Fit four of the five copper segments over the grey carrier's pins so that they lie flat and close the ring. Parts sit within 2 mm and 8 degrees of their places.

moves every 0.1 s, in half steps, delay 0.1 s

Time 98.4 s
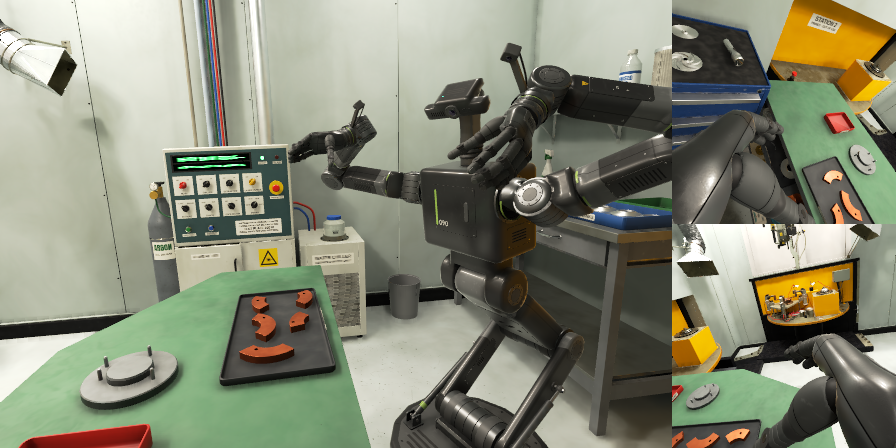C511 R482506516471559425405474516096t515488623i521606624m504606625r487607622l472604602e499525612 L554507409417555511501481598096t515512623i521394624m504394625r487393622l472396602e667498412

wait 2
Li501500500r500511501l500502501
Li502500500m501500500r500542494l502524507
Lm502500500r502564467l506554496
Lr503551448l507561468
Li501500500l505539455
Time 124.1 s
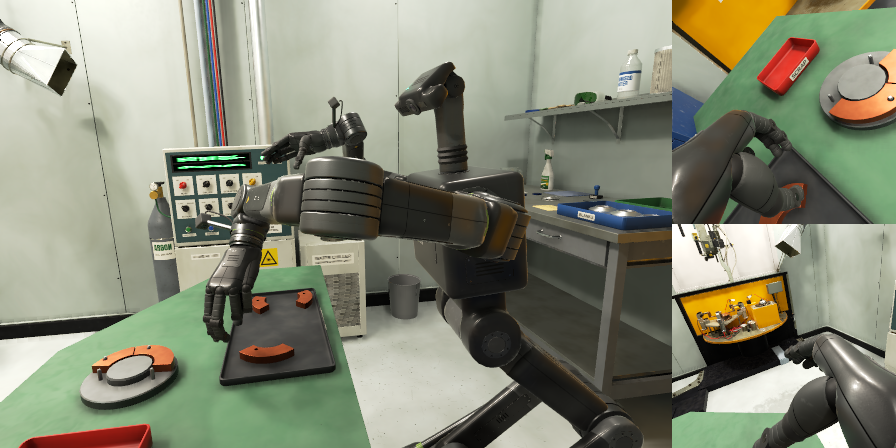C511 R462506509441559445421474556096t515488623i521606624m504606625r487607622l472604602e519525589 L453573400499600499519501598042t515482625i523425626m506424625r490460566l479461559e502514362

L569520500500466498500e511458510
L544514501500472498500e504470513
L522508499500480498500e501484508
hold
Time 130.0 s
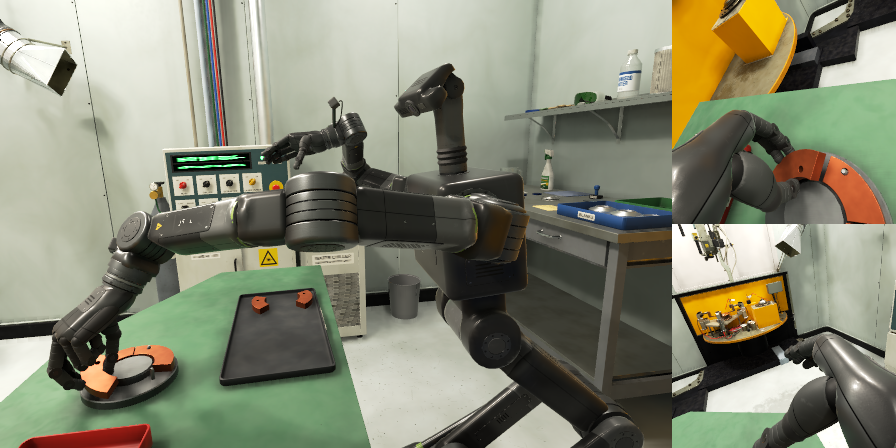C511 R462506509441559445421474556096t515488623i521606624m504606625r487607622l472604602e518525589 L403580379499600501568500573023t513473624i524435626m506434626r490458556l478458551e495519371

L502478502
L502480502
L502484500
hold
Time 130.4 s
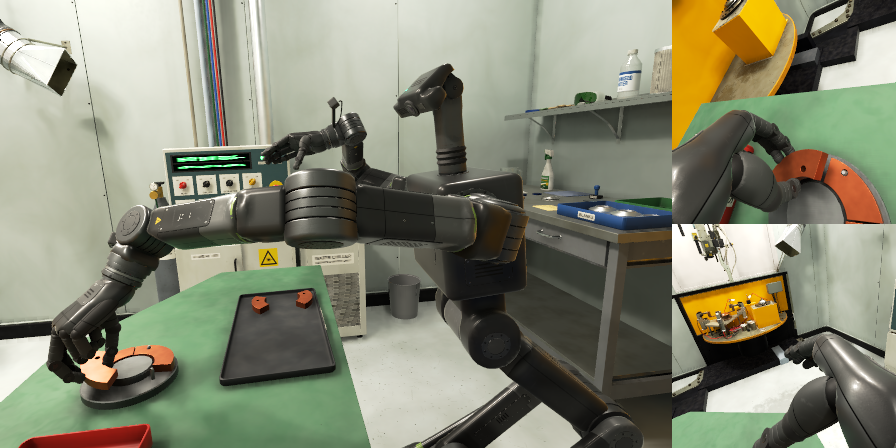C511 R462506509441559445421474556096t515488623i521606624m504606625r487607622l472604602e519525589 L402577380499600501568500573024t514473625i524435626m506434626r490458556l478458551e495518371

hold
hold
L502496498493500495500
L502496500485498492500
L502496502479498489500
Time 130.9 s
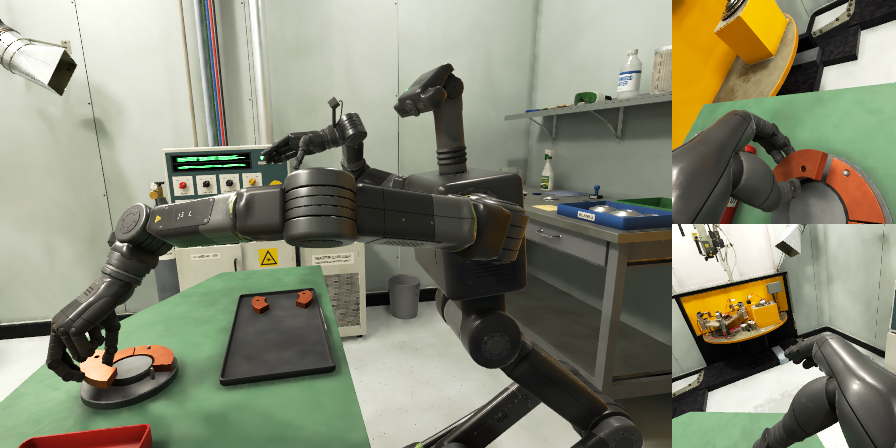C511 R462506509441559445421474556096t515488623i521606624m504606625r487607622l472604602e519525589 L403577380501600498568501573024t514473625i524435626m506434625r490458556l478458551e495518372

L501496504479498489500
L502494502485498492500
L502494500491498495500
hold
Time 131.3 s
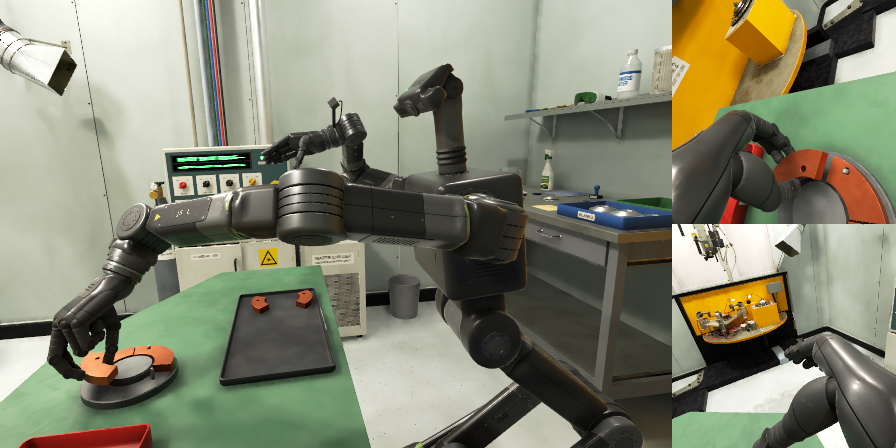C511 R462506509441559445421474556096t515488623i521606624m504606625r487607622l472604602e518525589 L403577380507599487567505574024t514473625i524435626m506434625r490458556l478458551e491519379

hold
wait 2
L502498498502500500500
L502498498504500501500
L502500498
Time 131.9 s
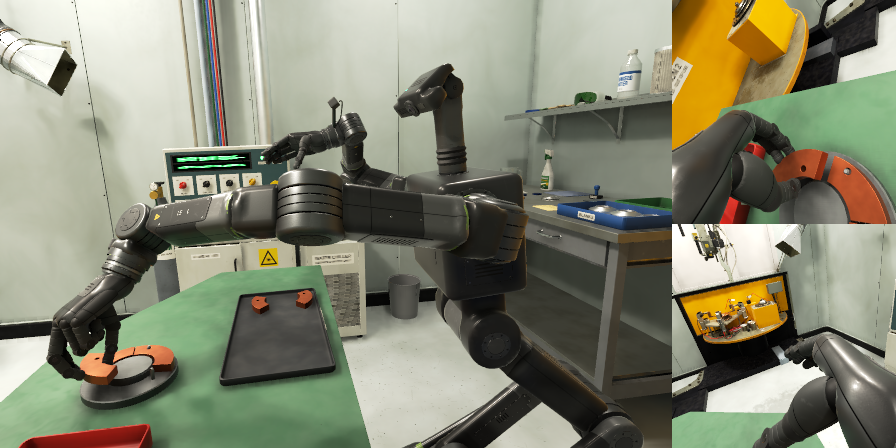C511 R462506509441559445421474556096t515488623i521606624m504606625r487607622l472604602e519525589 L403577380508599486567505574024t514473625i524435626m506434625r490458556l478458551e491519380

L502502500
L502506500e497500508
L502508500
L502508500
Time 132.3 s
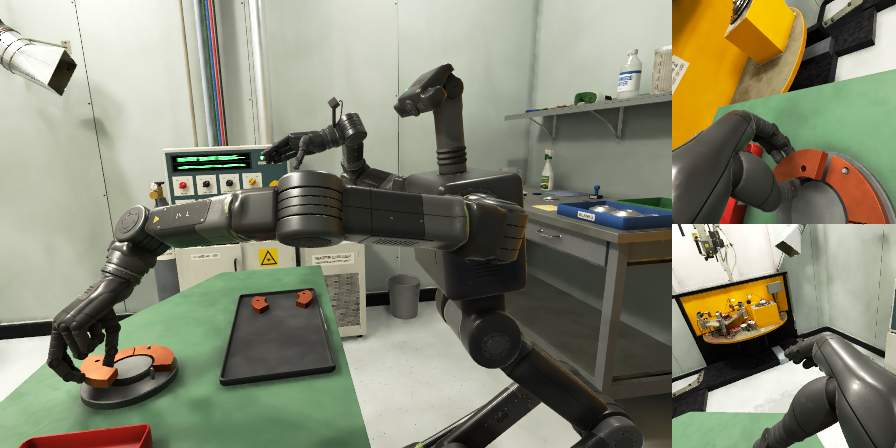C511 R462506509441559445421474556096t515488623i521606624m504606625r487607622l472604602e519525589 L403578380508599487567504574024t514473625i524435626m506434625r490458556l478458551e491520380

L504510501
L502506498
hold
hold
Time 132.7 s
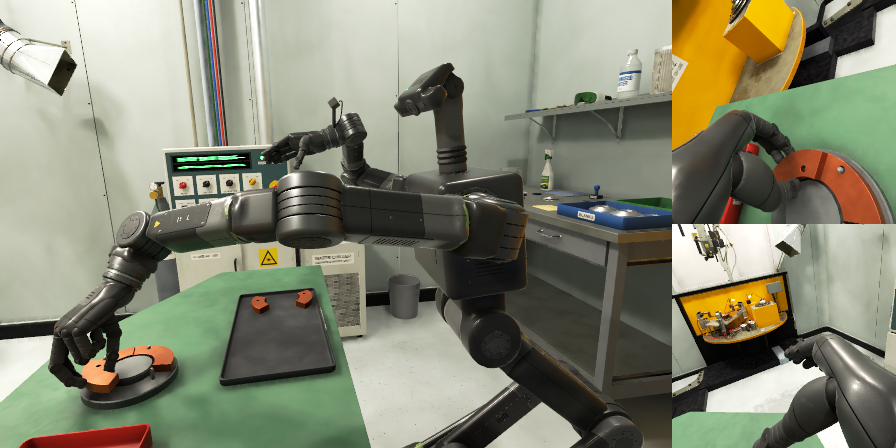C511 R462506509441559445421474556096t515488623i521606624m504606625r487607622l472604602e519525589 L403580380508599487567504574024t514473625i524435626m506434625r490458556l478458551e491520380

hold
Lt502486496i499509497m500507497r500499500
L502498498t501495499i500503499m500502499r500499500
Lt500501500i500499500m500499500r500501500
Lt500501500i500498500m500498500r500501500
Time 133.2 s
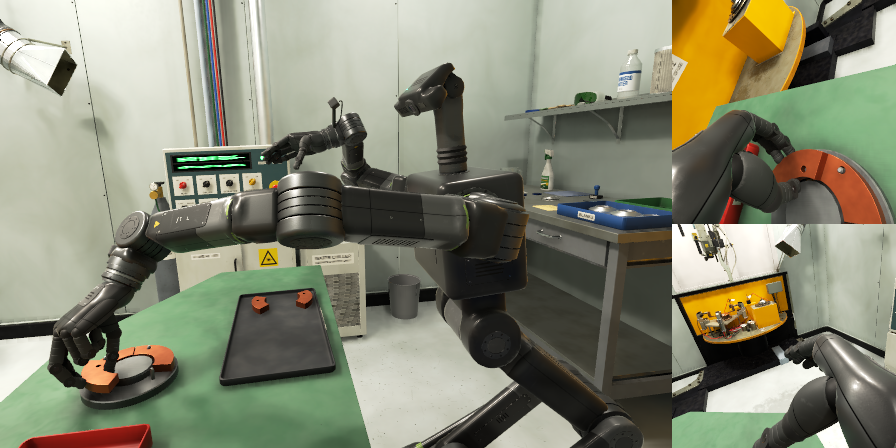C511 R462506509441559445421474556096t515488623i521606624m504606625r487607622l472604602e519525589 L402580380508599487567504574025t514474625i524434626m506434625r490457556l478458551e491520380

Lt500502500i499498500m500498500
Lt500503500i500497500m500497500
Lt500507500i500493500m500495500r500500501l500501501
Lt501511500i500491500m500492500r500502503
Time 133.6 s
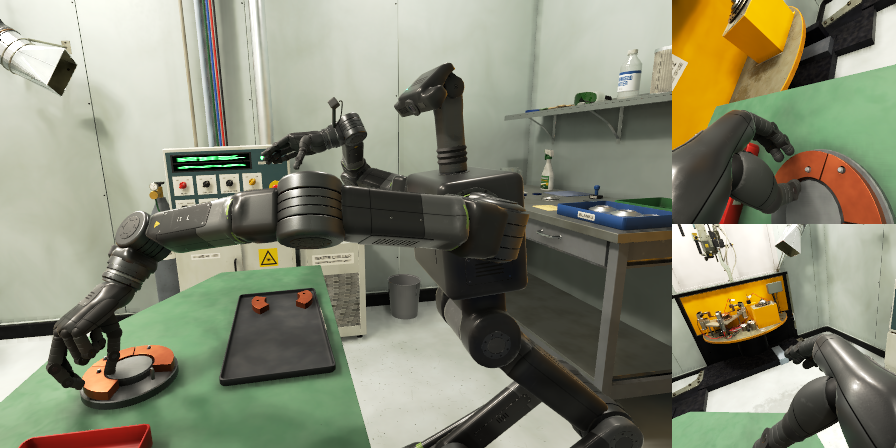C511 R462506509441559445421474556096t515488623i521606624m504606625r487607622l472604602e519525589 L403580380508599487567504574029t514476624i524431626m506431625r490458556l478458551e491520380

Lt501510500i500494500m500494500r500501506l501502505
Lt501508500r500501504l500501503
Lr500500503l501502506
L504492501500502500500r500500502
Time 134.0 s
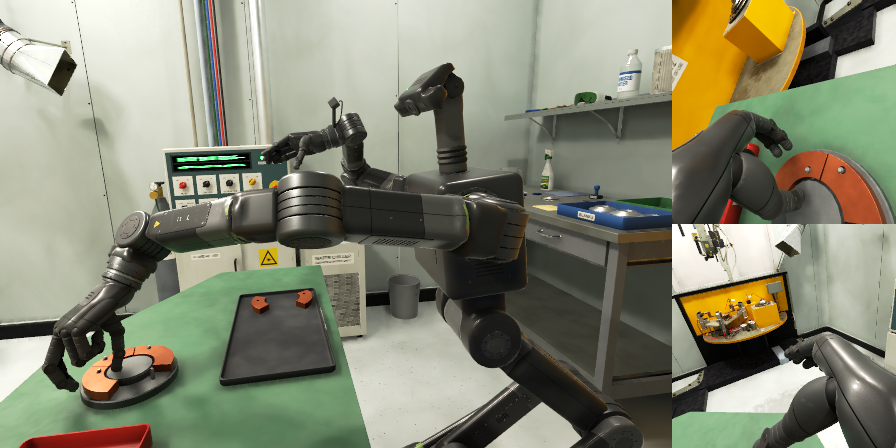C511 R462506509441559445421474556096t515488623i521606624m504606625r487607622l472604602e519525589 L403580380508599487567504574046t515485624i524424626m506424625r490460561l478460555e491520380

L504480501502504500500t501501500l501501504
L513466510502508500500t500498500r500500502
L530460529504514501500t500496500r500500502
L553466552504520499500t500496500r500500502
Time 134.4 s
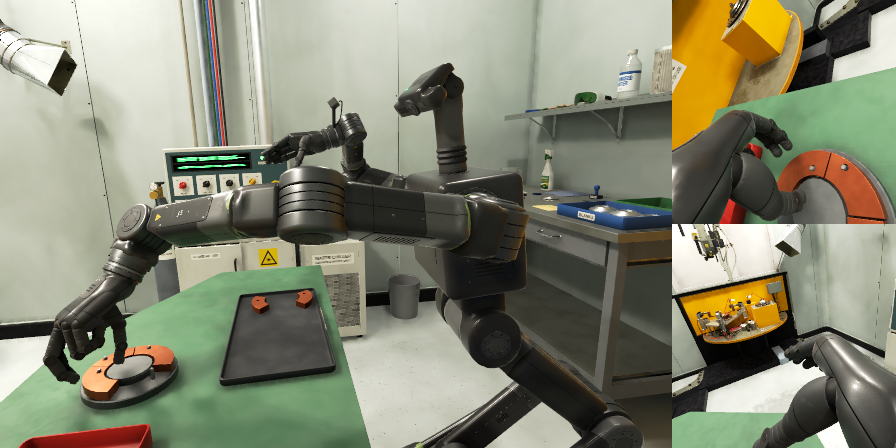C511 R462506509441559445421474556096t515488623i521606624m504606625r487607622l472604602e519525589 L404576381508599488570503572047t515486624i524424626m506424625r490460564l479461559e492518379

L570476571504522499500t500497500r500500502e532458460
L581488583504524499500e529460468
L586494590504524499500
L586500590504522499500
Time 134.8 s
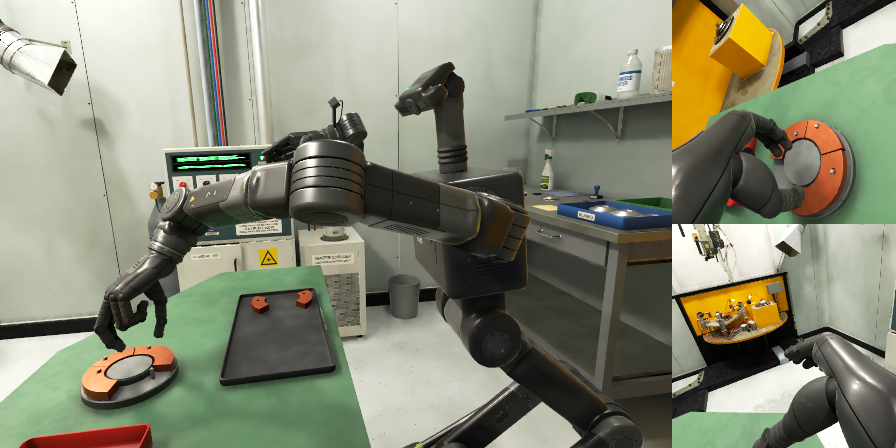C511 R462506509441559445421474556096t515488623i521606624m504606625r487607622l472604602e519525589 L415572393506599489578502562043t515483624i524424626m506424625r490460566l479461559e497510371

L585498592504522499500
L588500590506522499500e513478494
L586498590506522499500
L586498590506522499500
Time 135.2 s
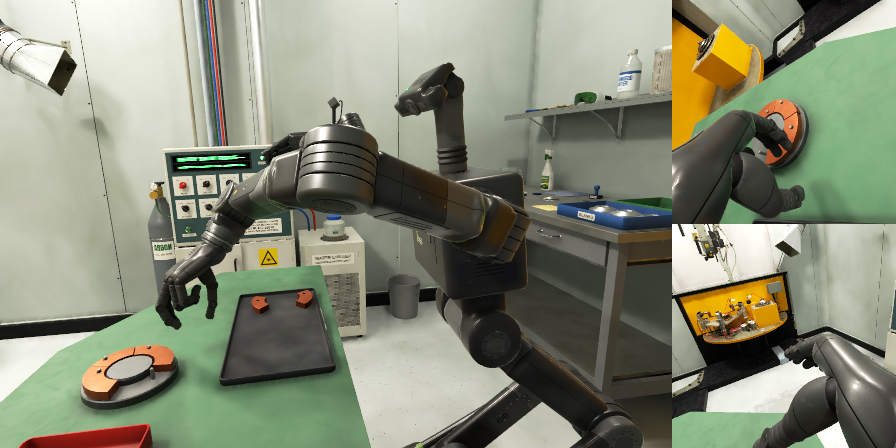C511 R462506509441559445421474556096t515488623i521606624m504606625r487607622l472604602e519525589 L433573413504600491588500548043t515483624i524424626m506424625r490460566l479461559e501506368

L585498592504522499500
L585498592504522501500e496480524
L586500590504522501500
L586498590506522501500
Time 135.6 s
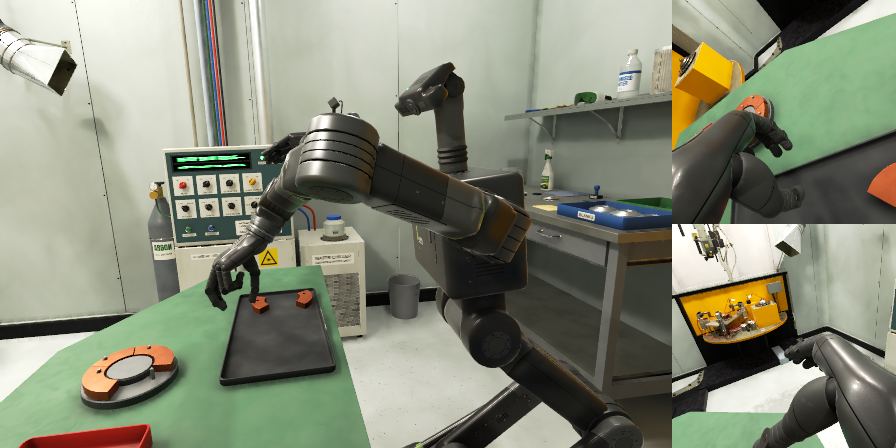C511 R462506509441559445421474556096t515488623i521606624m504606625r487607622l472604602e519525589 L447573428503600493593500536043t515483624i524424626m506424625r490460566l479461559e501502371

L586498590506522499500
L584502587506522499500e487486549
L584508585504522499500
L579512581504522501500
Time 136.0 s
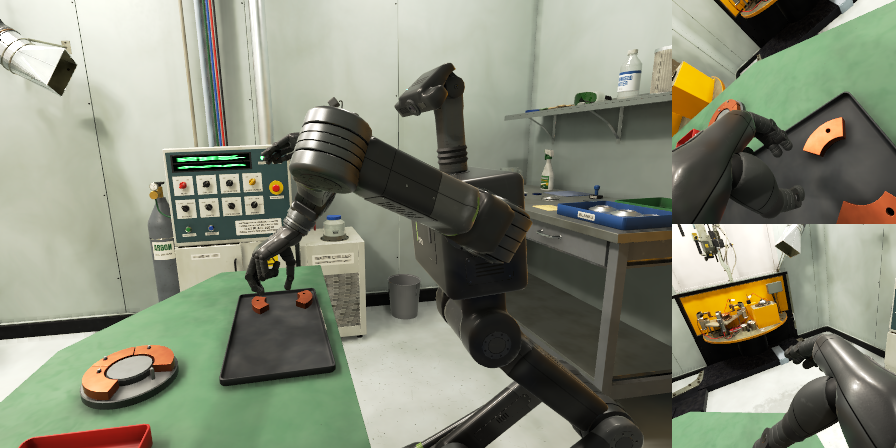C511 R462506509441559445421474556096t515488623i521606624m504606625r487607622l472604602e519525589 L465573448502600496598499521043t515483624i524424626m506424625r490460566l479461559e499500379

L569516569506522501500
L551518550506522501500
L530514527506518501500
L516506513504512501500
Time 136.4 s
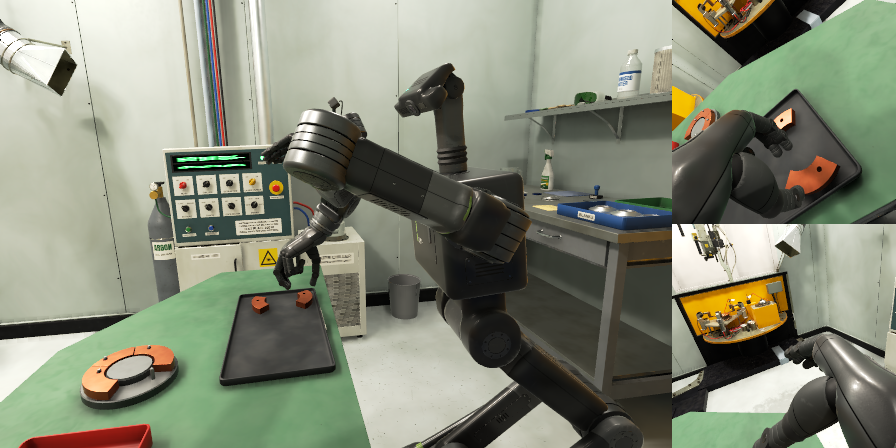C511 R462506510441559445421474556096t515488623i521606624m504606625r487607622l472604602e518525588 L476576461501600499600500506043t515483624i524424626m506424625r490460566l479461559e495500388

hold
hold
hold
hold
hold
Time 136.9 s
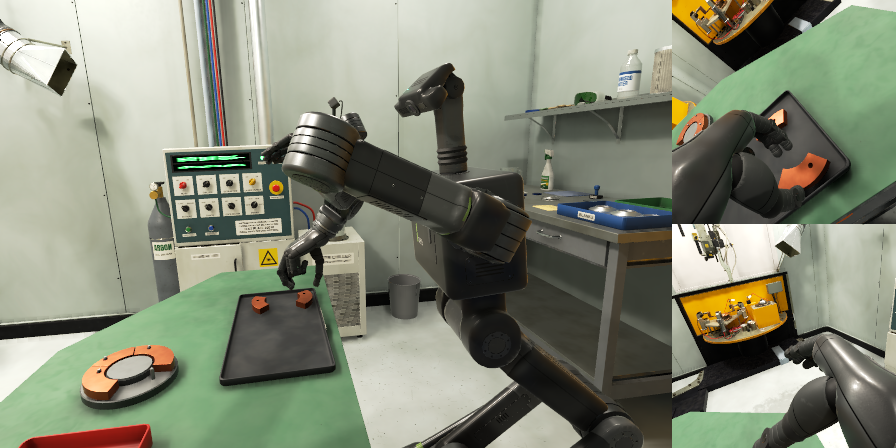C511 R462506509441559445421474556096t515488623i521606624m504606625r487607622l472604602e518525588 L477577462500600500600500503043t515483624i524424626m506424625r490460566l479461559e495500389

hold
L501498496
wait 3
L500512498500500502500
L501524496
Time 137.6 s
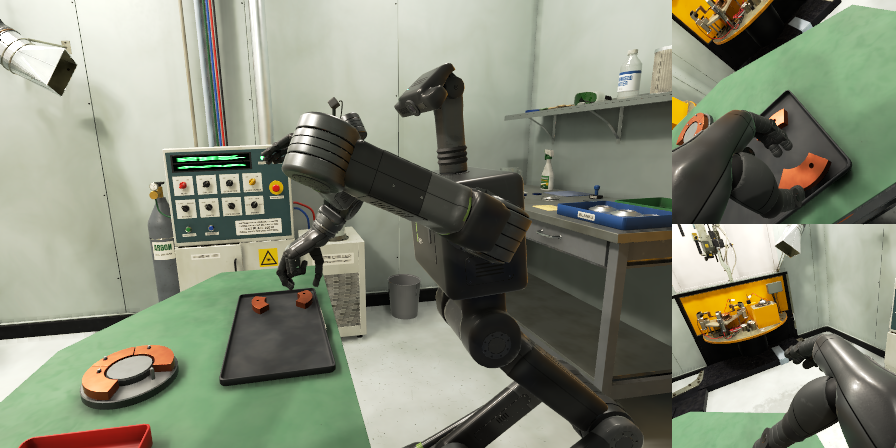C511 R462506509441559445421474556096t515488623i521606624m504606625r487607622l472604602e518525588 L477577462500600500600500503043t515483624i524424626m506424625r490460566l479461559e495500388

L501534496e490516511
L501530496e493512509
L496518497
L492508497
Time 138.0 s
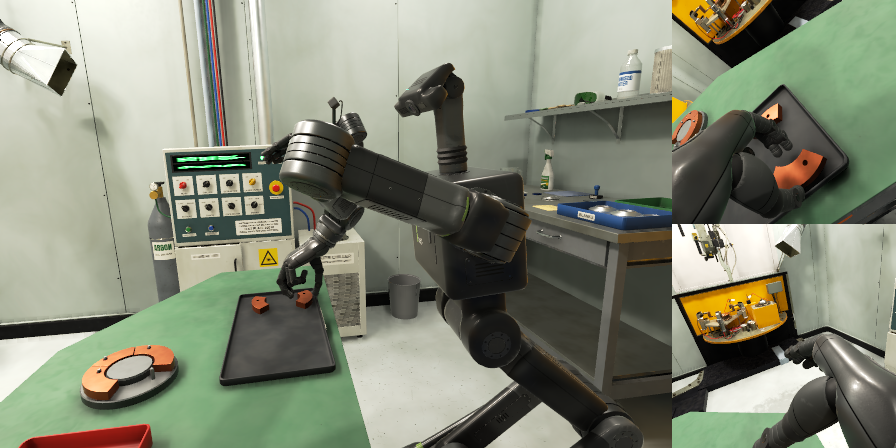C511 R462506509441559445421474556096t515488623i521606624m504606625r487607622l472604602e518525588 L477583462500600500600500503043t515483624i524424626m506424625r490460566l479461559e493503390

L488500498
L490502499
L492506497
L498510498t500498500
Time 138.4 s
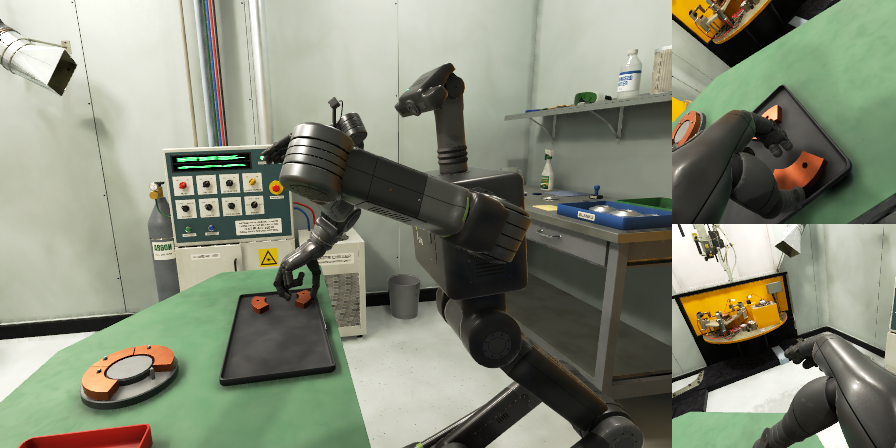C511 R462506509441559445421474556096t515488623i521606624m504606625r487607622l472604602e518525588 L475584461500600500600500503045t515484624i524424626m506424625r490460566l479461559e493504389

L500508498t500497500
hold
Lt500497500
Lt500499500i500505500m500503500
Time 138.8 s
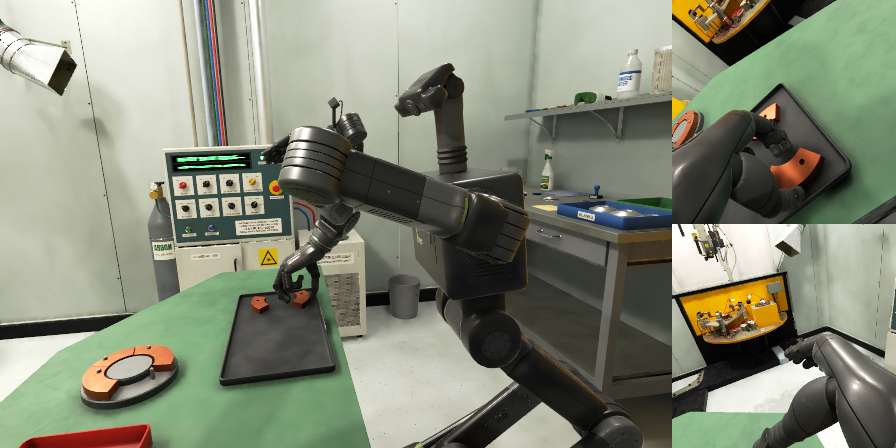C511 R462506509441559445421474556096t515488623i521606624m504606625r487607622l472604602e518525588 L475585461500600500600500503043t515483624i524424626m506424625r490460566l479461559e493505390

Li500511500m500509500
Lt500501500i500514500m500512500
Li500508499m500512500
Li500506499m500506500
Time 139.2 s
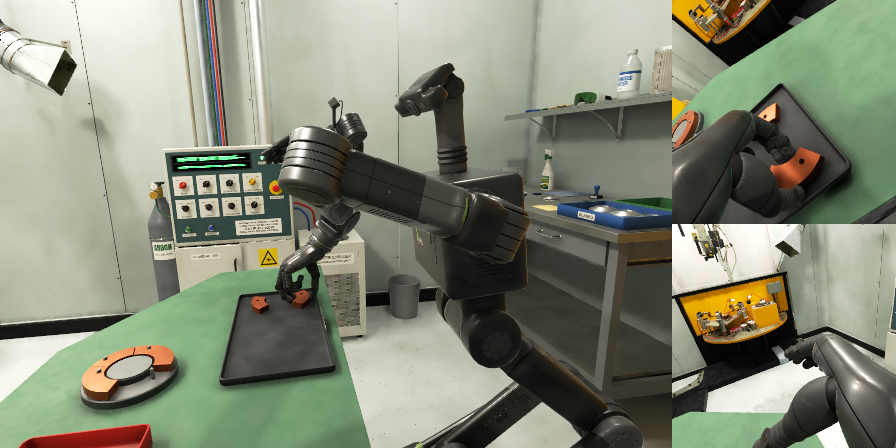C511 R462506509441559445421474556096t515488623i521606624m504606625r487607622l472604602e518525588 L475585461500600500600500503033t515483625i524436626m506434626r490460566l479461559e493505390

Lt500497499m500500499
Lt501490499i499505499m500501498r500500499l500500499
Lt501483497i499508498m500505497r500500497l500500497
Lt501481496i498509497m500507497l501500497
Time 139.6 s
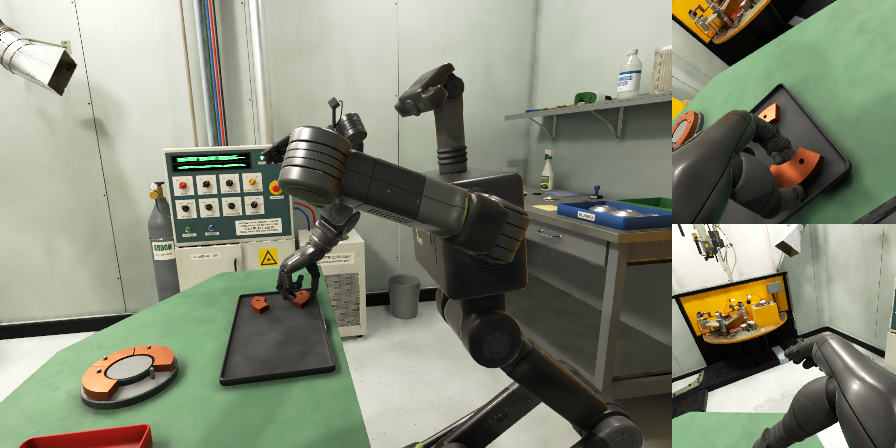C511 R462506509441559445421474556096t515488623i521606624m504606625r487607622l472604602e518525588 L475585461500600500600500503027t515481624i524439625m506437624r490460565l479461559e492505390

Lt501483497r500500497
Lt501483497i498511497m500508498r500500497l501499497
hold
L500500498r500500497
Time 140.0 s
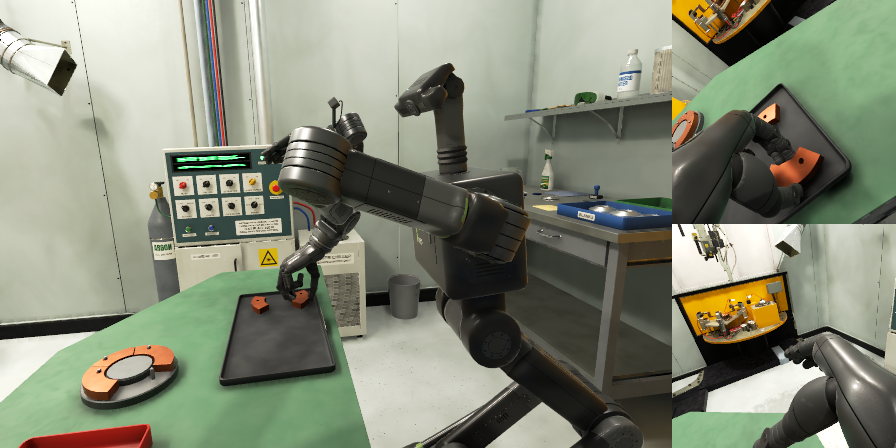C511 R462506509441559445421474556096t515488623i521606624m504606625r487607622l472604602e518525588 L475585461500600500600500503026t515480624i523440625m506438624r490460562l479461556e492505390

L502500498t502482496m499507497r500500497l500500498
hold
hold
L503478496500504500500r499499498l500499499
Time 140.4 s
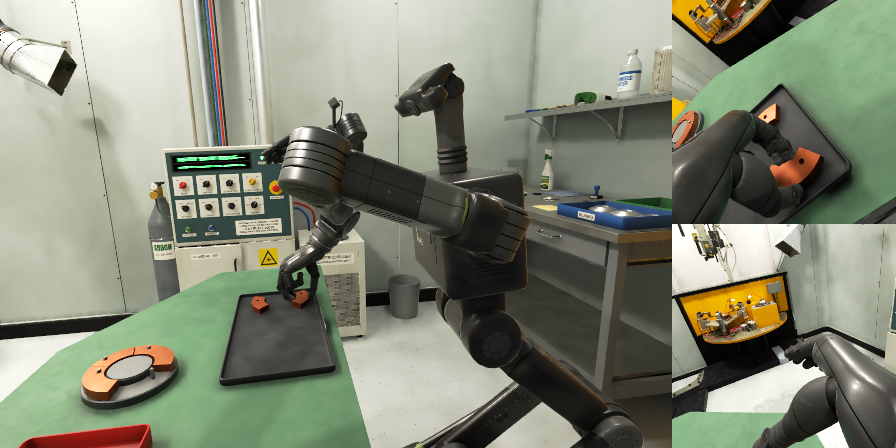C511 R462506509441559445421474556096t515488623i521606624m504606625r487607622l472604602e518525588 L474585461500600500600500503025t514480624i523440626m506439625r491460558l479460553e492505390

L499456492500508500500
L484438473500514502500
L467440451500518500500r500499499l500499499e538476423
L451456424500520500500e545492400
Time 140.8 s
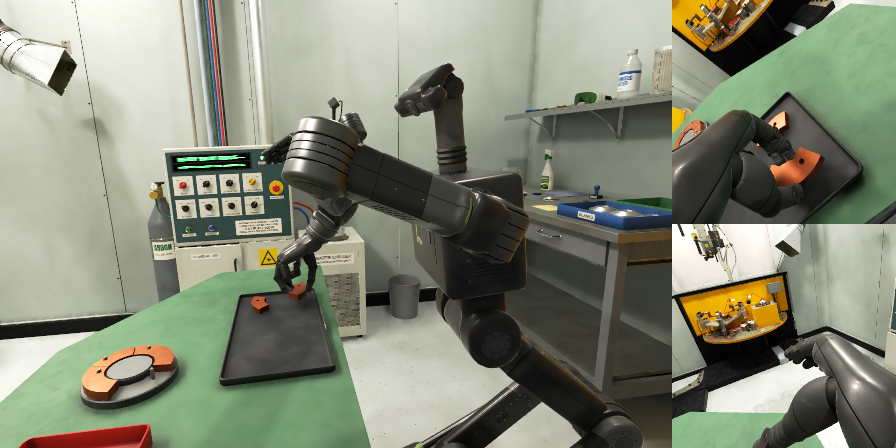C511 R462506510441559445421474556096t515488623i521606624m504606625r487607622l472604602e518525588 L473578459499600500600501496025t515480624i524440626m506439625r490459557l479459552e495502385

L439474408500522500500e549512388
L432490399500524500500r500498499e551528390
L430494399500524500500e551532404
L432496401500522500500e551528417
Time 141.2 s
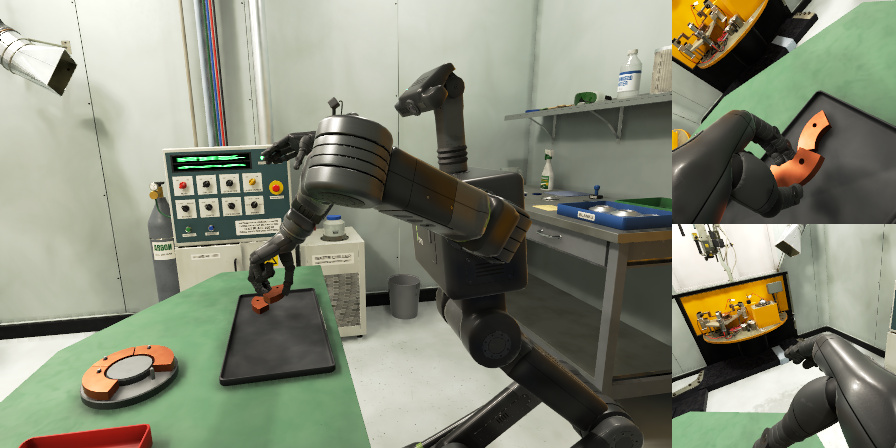C511 R462506509441559445421474556096t515488623i521606624m504606625r487607622l472604602e518525589 L463574444500600500599500483025t515480624i524440626m506439625r490458556l478459551e504503365

L434496401500522500500e547530430
L432494401500522502500e543530440
L432496399500524502500e538530451
L432498399500524500500e530532460
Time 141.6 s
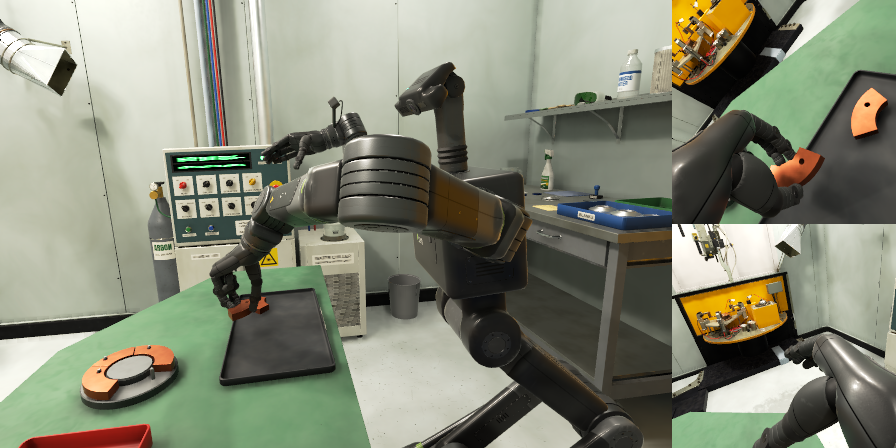C511 R462506509441559445421474556096t515488623i521606624m504606625r487607622l472604602e519525589 L447573423500600500594500467025t515480624i524440626m506439625r490457556l478459551e513509351

L432498399500524500500e521532471
L432494401500522502500e511532479
L432496401500522502500e502532488
L434500403500524502500e492534497
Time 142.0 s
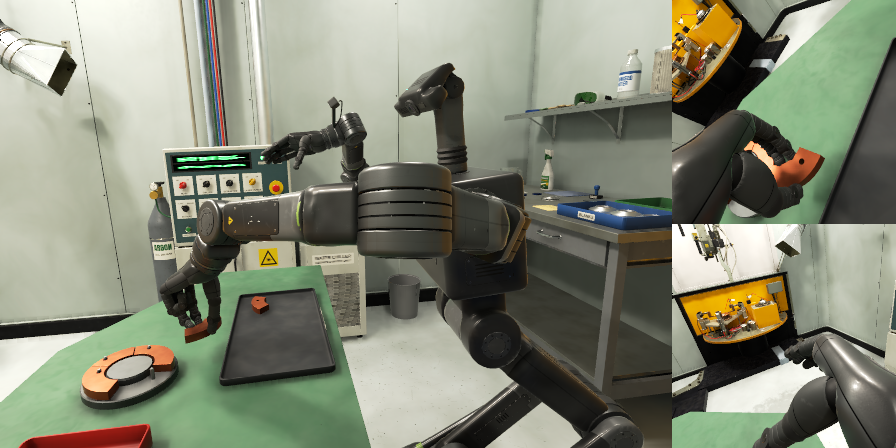C511 R462506509441559445421474556096t515488623i521606624m504606625r487607622l472604602e519525589 L434574403500600500589500454025t515480624i524440626m506439625r490457556l478459551e517515345

L435506405500524502500
L444512417500524502500
L456512433500522502500
L472510457500520500500
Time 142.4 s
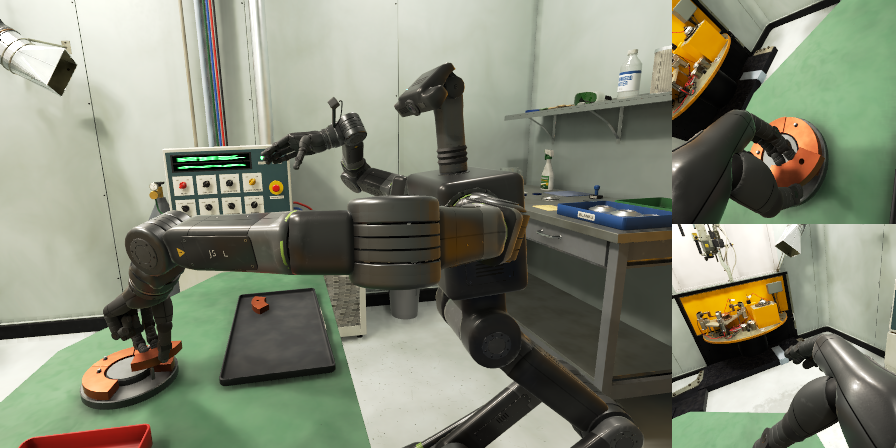C511 R462506509441559445421474556096t515488623i521606624m504606625r487607622l472604602e519525589 L423575388500600501582500442025t515480624i524440626m506439625r490457556l478459551e515523345

L487504478500516502500
L497500493
hold
L502496500498500500500
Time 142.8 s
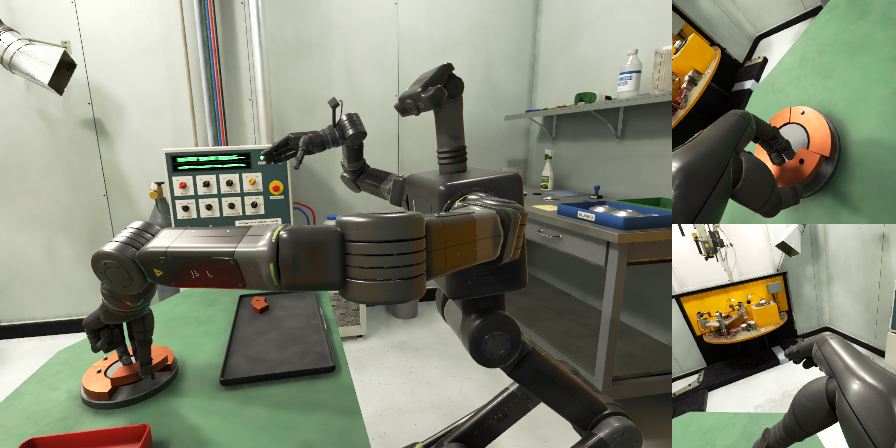C511 R462506509441559445421474556096t515488623i521606624m504606625r487607622l472604602e519525589 L419577382499600501575501434025t515480624i524440626m506439625r490457556l478459551e512527347

hold
hold
L500496500
hold
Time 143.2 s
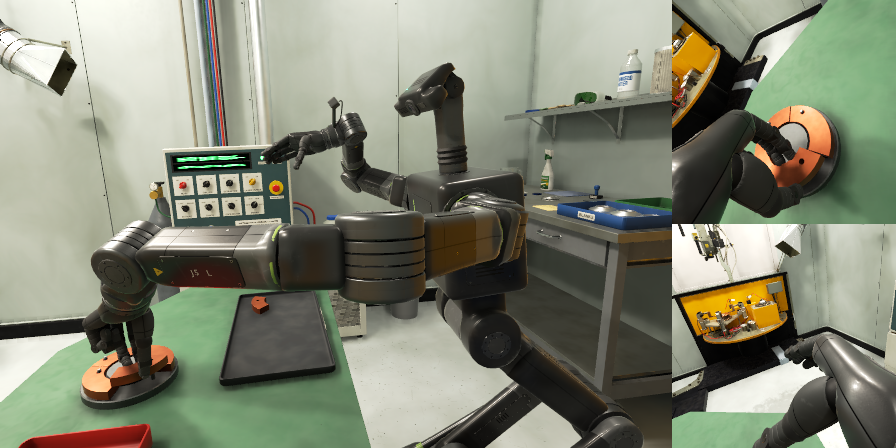C511 R462506509441559445421474556096t515488623i521606624m504606625r487607622l472604602e519525589 L419578381500600500575500434025t515480624i524440626m506439625r490457556l478459551e511527347

L500496500
L502498502
L502502502
L502506500
L502508500
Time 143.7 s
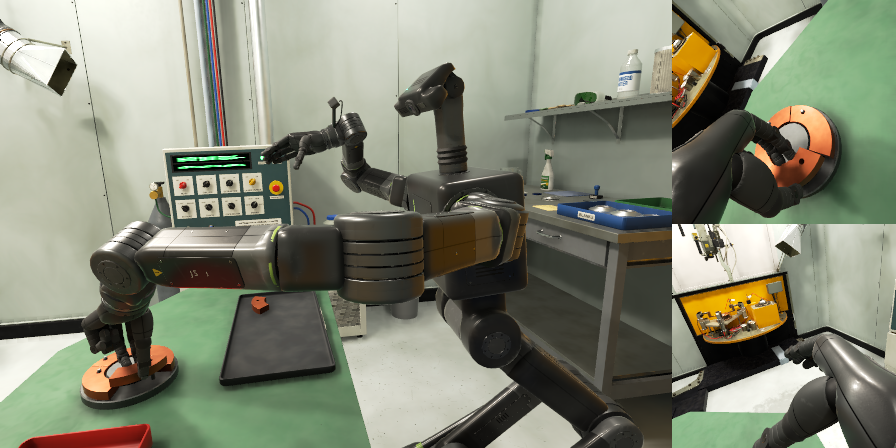C511 R462506509441559445421474556096t515488623i521606624m504606625r487607622l472604602e519525589 L419578382500600500575500434025t515480624i524440626m506439625r490457556l478459551e511527348

L502508500
L502506500
hold
hold
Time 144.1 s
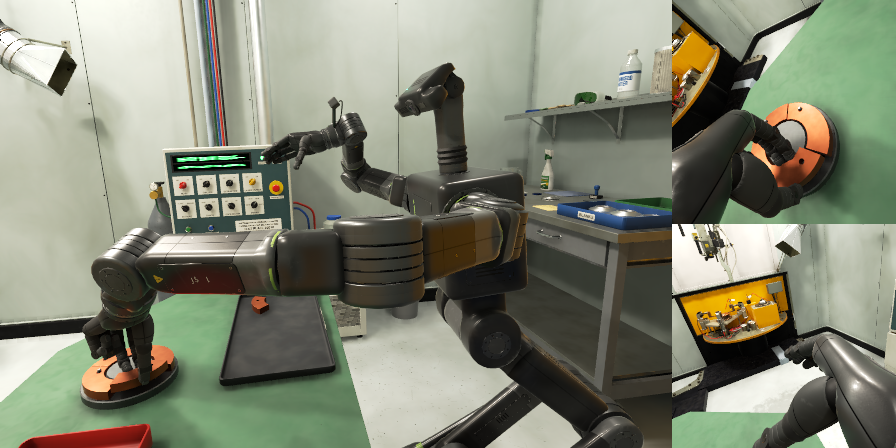C511 R462506509441559445421474556096t515488623i521606624m504606625r487607622l472604602e519525589 L419580381500600500575500434025t515480624i524440626m506439625r490457556l478459551e511528348

hold
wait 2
L502494502
hold
hold
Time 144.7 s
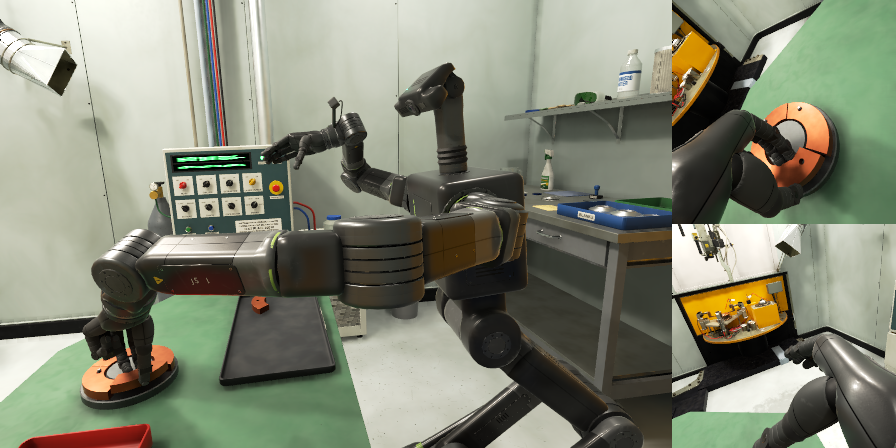C511 R462506509441559445421474556096t515488623i521606624m504606625r487607622l472604602e519525589 L419580382500600500575500434025t515480624i523440626m506439625r490457556l478459551e511528348

L504496503t501491499i499505499m500503499
Lt501500500i500499500m500501500
Lt500501500m500499500
L502494500t500501500i500499500m500498500
L502496500t500502500i500496500m500495500r500501501l500500501
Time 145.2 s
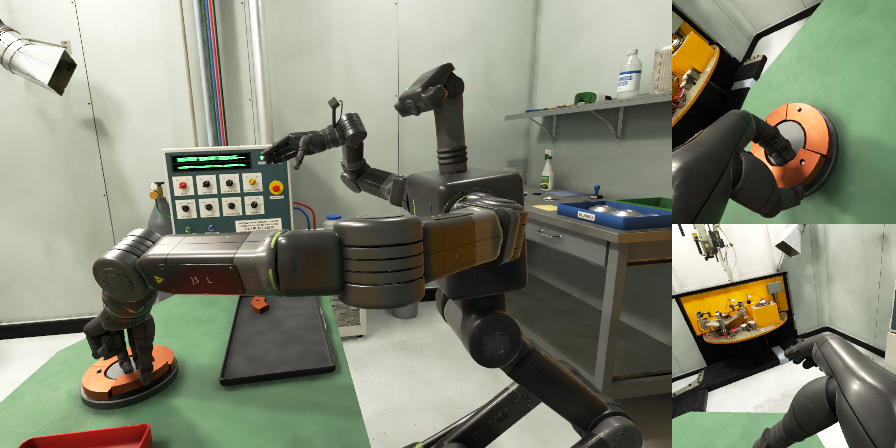C511 R462506509441559445421474556096t515488623i521606624m504606625r487607622l472604602e519525589 L419580382499600500575501434027t515481625i523439626m506439625r490457556l478459551e511528348

Lt500507500i500485500m500488500r500502504l500500503
Lt500505500m500488500l500501503
Lt500501500r500502506l501502505
Lt500497500r500500504l500501503
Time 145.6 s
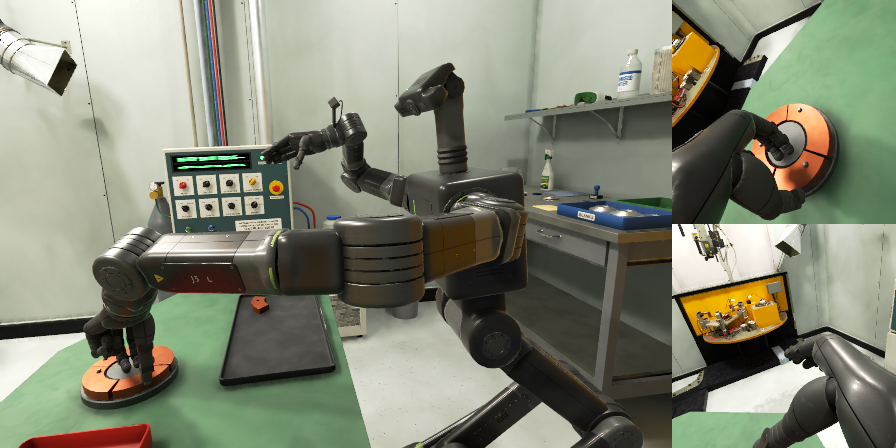C511 R462506509441559445421474556096t515488623i521606624m504606625r487607622l472604602e519525589 L419580382500600500575500434043t515486625i523428626m506428625r490459559l478459553e511528348

L502494500t500496500r500500504l500500503
L504474501499500504500r500500502l500500502
L505446497496500512500r500500502e518474489
L512418486492500523500r500500502e538460473
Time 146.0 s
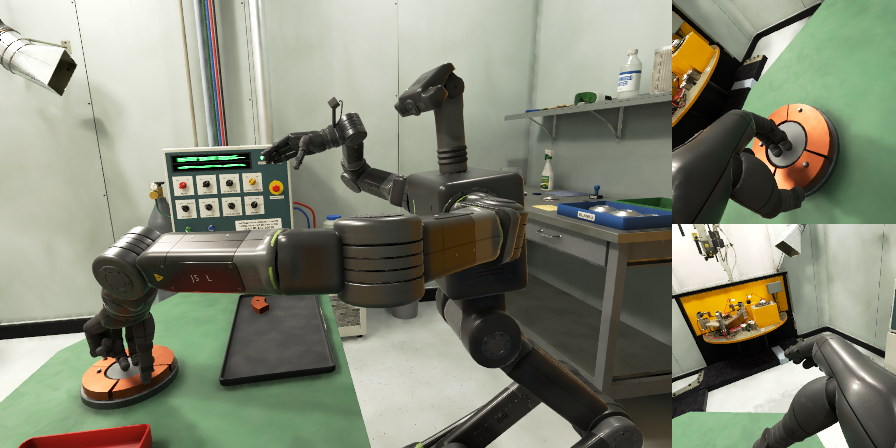C511 R462506509441559445421474556096t515488623i521606624m504606625r487607622l472604602e519525589 L419580382500600500575500434044t515483624i523424626m506424625r490459563l478460557e511527347

L521400471489500535500l500500501
L529396454486500540500
L533398440486500540500
L534414434486500540500
